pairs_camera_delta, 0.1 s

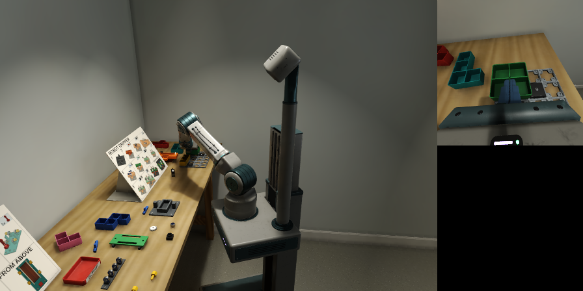R -179 25 1979, 12 27 95, 99 4 -14, 1. Base. Camera 771, -2 -93 -35

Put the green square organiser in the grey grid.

position x=+0 y=+9 z=+4 rotation rx=+0.1 ry=+0.0 rz=+0.0 grip=-1 | base forward=+0 left=+0 turn_left=+0.0
